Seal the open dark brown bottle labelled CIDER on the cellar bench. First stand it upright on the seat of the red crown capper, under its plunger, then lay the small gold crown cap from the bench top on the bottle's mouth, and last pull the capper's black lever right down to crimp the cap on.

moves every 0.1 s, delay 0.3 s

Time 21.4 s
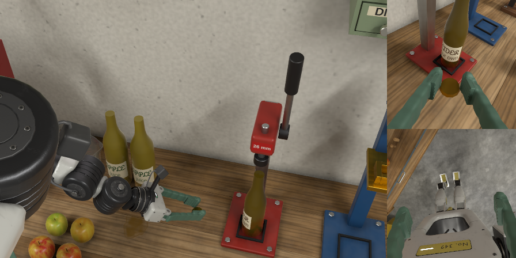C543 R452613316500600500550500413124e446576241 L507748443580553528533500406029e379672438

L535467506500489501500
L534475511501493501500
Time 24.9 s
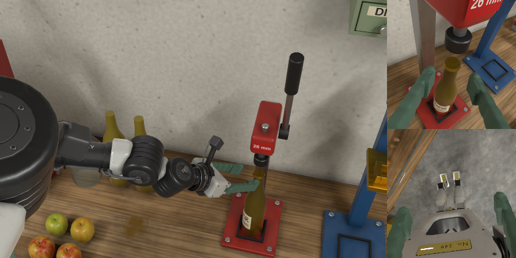C543 R452613316500600500550500413124e446576241 L532726447572552546554500416050e402666421

L506449496508501492506
L510447498509501492500
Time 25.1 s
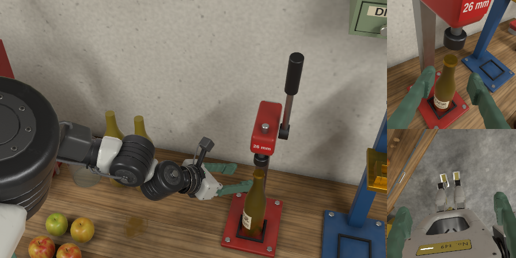C543 R452613316500600500549500413124e446576241 L528718444574547548554502416050e398662425

L511447498509500492500
L510446497509500492500
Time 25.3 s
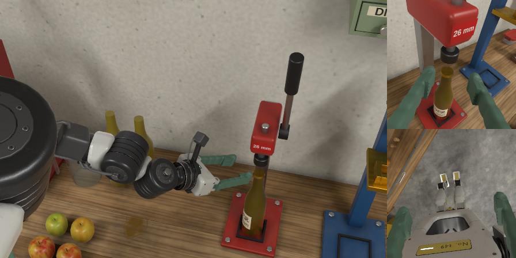C543 R452613316500600500550500413124e446576241 L529710443576542550553504415053e397660426

L509446497509501492505e500478496
L509446498509501491500e500477495
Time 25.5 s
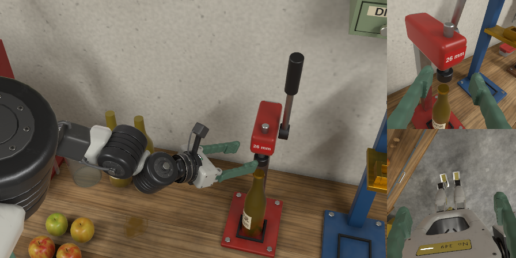C543 R452613316500600500550500413124e446576241 L532696443579532552553507416056e397655426

L509446498510501491500
L509448498509501492500
